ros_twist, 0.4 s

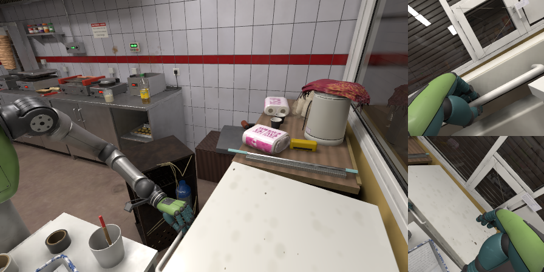R 463 0 1470, 0 0 -100, 88 47 0, 96, tips 15 -12 123, 21 106 124, 4 106 125, -13 107 122, -28 104 102. L 526 386 857, 63 -8 -77, -78 -15 -61, 0, tips 14 -42 123, 21 -52 125, 3 -45 122, -12 -48 120, -24 -56 109. Camera 891 57 1459, -56 70 -44, 80 60 -4

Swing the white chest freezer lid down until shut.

right_twist: {linear: {x: 0.000, y: 0.000, z: 0.000}, angular: {x: 0.00, y: 0.00, z: 0.00}}
right_gripper: {position: 0.096}
right_thumb: {thumb_x: 0.000, thumb_y: 0.000, thumb_z: 0.000}
right_index: {index_x: 0.000, index_y: 0.000, index_z: 0.000}
right_middle: {middle_x: 0.000, middle_y: 0.000, middle_z: 0.000}
right_ring: {ring_x: 0.000, ring_y: 0.000, ring_z: 0.000}
right_little: {little_x: 0.000, little_y: 0.000, little_z: 0.000}
left_twist: {linear: {x: -0.006, y: -0.003, z: -0.089}, angular: {x: 0.00, y: 0.00, z: 0.00}}
left_gripper: {position: 0.000}
left_thumb: {thumb_x: 0.002, thumb_y: -0.011, thumb_z: -0.011}
left_index: {index_x: -0.001, index_y: -0.005, index_z: 0.005}
left_middle: {middle_x: 0.000, middle_y: 0.000, middle_z: 0.000}
left_ring: {ring_x: 0.000, ring_y: 0.003, ring_z: 0.000}
left_little: {little_x: 0.006, little_y: 0.001, little_z: 0.002}
